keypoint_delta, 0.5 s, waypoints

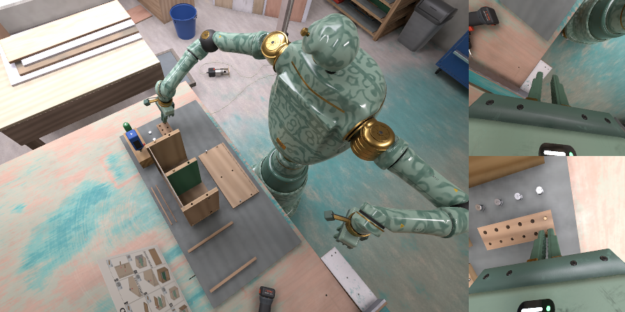R -324 1111 762, -22 97 -14, -55 0 84, 6. L 383 862 150, 0 100 0, 53 0 85, 18. Base. Camera 1183, 3 89 45, 100 -4 0

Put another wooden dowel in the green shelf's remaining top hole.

R605385409499499500504500489 L500500500 B500500500
